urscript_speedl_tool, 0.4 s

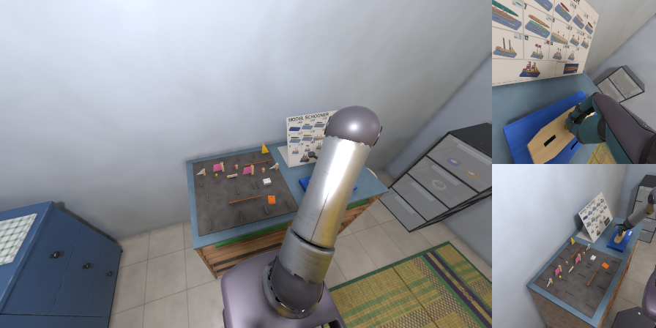R 417 709 554, 1 100 1, 69 -2 72, 0, tips 17 46 123, 24 52 126, 7 47 124, -10 40 58, -21 40 53. Base. Head -16 47. Camera 812, 0 74 67, 100 0 0

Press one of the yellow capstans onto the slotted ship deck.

speedl(in_tool([0.000, 0.001, -0.021, 0.00, 0.00, 0.00]), a=5)
rq_move(255)
set_thumb([-0.001, -0.015, 0.005])
set_index([0.003, 0.007, 0.003])
set_middle([-0.001, 0.005, 0.003])
set_ring([-0.002, 0.001, 0.007])
set_little([0.000, -0.002, 0.005])
set_base([0.000, 0.000, 0.000])
set_head([0.00, 0.00])
